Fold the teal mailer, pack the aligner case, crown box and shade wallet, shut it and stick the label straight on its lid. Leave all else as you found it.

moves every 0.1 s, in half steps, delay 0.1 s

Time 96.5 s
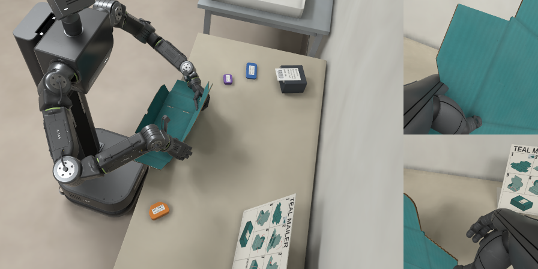C557 R499835452502582557590524463044t512511605i518568605m504568605r490568603l477570592e409808406 L517872523480534408402502522000t513469603i518459605m502461603r490464601l477461591e446847615

R501522516t500503500i500499500m500499500r500497500l500497500
R503544531502500500500t501511499i500495500m500497500r500495500l500495500
R503560543t500505500m500495500
R503560543t501509498i500494499m500496499r500495500l500495500
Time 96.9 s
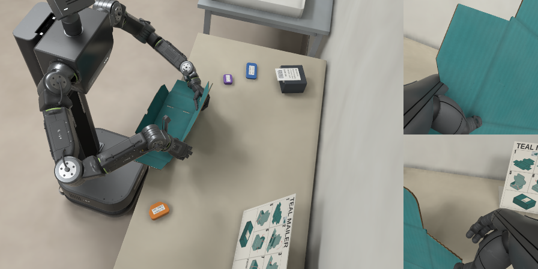C557 R500839455501582557590524463036t513517604i518565605m504566605r490565603l477566592e409810407 L517872523480534408402502522000t513469603i518459605m502461603r490464601l477461591e446847615

R500550536500498500500t500499500i500498500m500498500r500497500l500498500
R500540528t500502500i500496500m500495500r500494500l500495500
R498532524t499501501i500496500l500495500
R499528520i500495500m500495500l500496500
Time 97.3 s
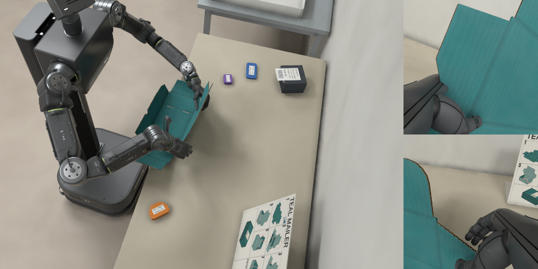C557 R500847460501582557590525464029t513519604i518560605m504561605r490559603l477561592e411814409 L517872523480534408402502522000t513469603i518459605m502461603r490464601l477461591e446847615

R498518514t500504500m500499500
Rt501516496i500492498m500496499
Rt500503500i500499500m500499500 Li497526483m501504498
Rt501509498i500495499m500496499r500494500l500494500
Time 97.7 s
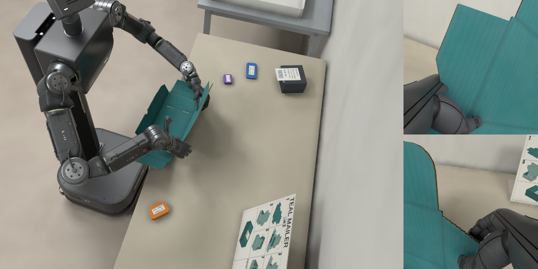C557 R500850462501582557590525464014t513529603i518553604m504557605r490557603l477559592e411816410 L517872523480534408402502522000t513469603i518459605m502461603r490464601l477461591e446847615

Rt499497502i500499501m500497500l500495500
Rt500500501i500498501m500496500r500494500l500495500
Rt499499502i500498501m500496501r500494499l500495500
Rt500503500i500496500m500496500r500494500l500495500
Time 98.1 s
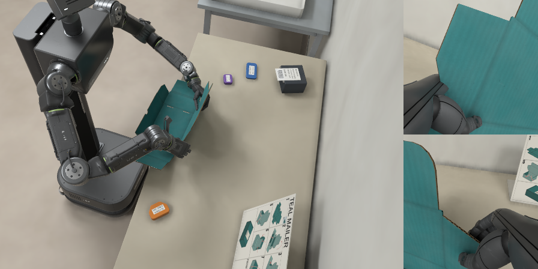C557 R500850462501582557590525464011t513529604i518552605m504553605r490551603l477553592e411816410 L517872523480534408402502522000t513469603i518459605m502461603r490464601l477461591e446847615

Rt500504500i500495500m500495500r500494500l500495500
Rt500505500i500495500m500495500r500495500l500495500
Rt500504500i500495500m500495500r500496500l500495500
Ri500494500m500495500l500496500
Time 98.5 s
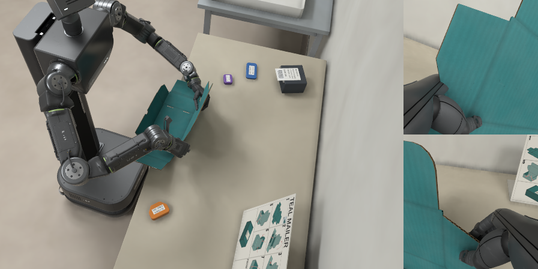C557 R500850462501582557590525464002t513532605i518547606m504548605r490544603l477547592e411816410 L517872523480534408402502522000t513469603i518459605m502461603r490464601l477461591e446847615

Rt500499500i500499500m500495500r500499499
Rt501515494i499492496m500498498r500497499l500497500
Rt503530485i498486493m500495496r501496498
R500500502500498500500t506539475i498480489m500493494r501495498
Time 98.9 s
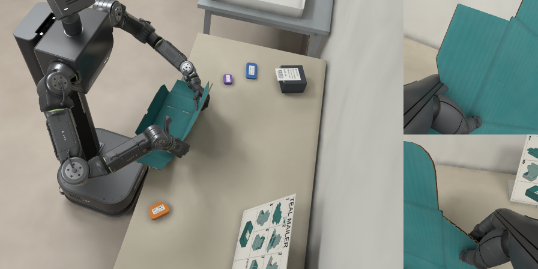C557 R500850462501582557590525464000t513533605i518544605m504544605r489542602l477543592e411816410 L517872523480534408402502522000t513469603i518459605m502461603r490464601l477461591e446847615

R506500499502488500500t505536477m500492495r501494497
R513500496504476499500
R517500495509468497500i499479489m501492496
R521500493509462497500
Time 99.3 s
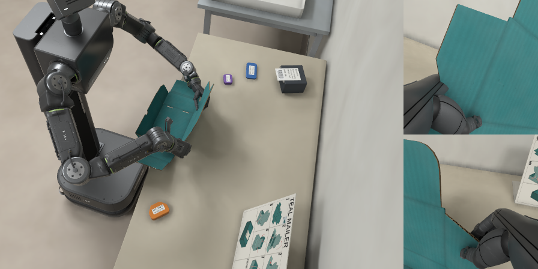C557 R501850462496581558592525471000t514535604i517545605m503544604r490542602l477542592e412816411 L517872523480534408402502522000t513469603i517459605m502461603r490465601l477461591e446847615

R523502494509462497500
R525502494509460497500 Lt496471485i497527483r501502499
R527502494509460497500
R529502496509460497500
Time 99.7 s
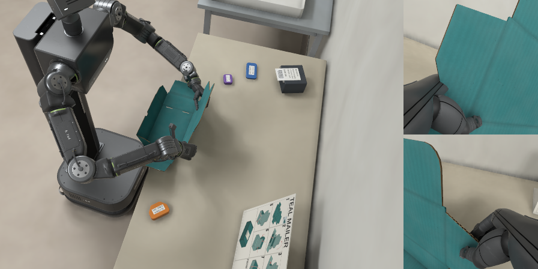C557 R505851461484578560597525493000t514535604i518545606m503543604r490541601l477542592e416817413 L517872523480534408402502522000t513469603i517459605m502461603r490465601l477461591e446847615

R531502497507460497500 Lr501501500
R531502499507460497500t502535478i498478488m501494497r501497499
R528502500509460497500
R526502502507466497500e559486536 Lr500499500
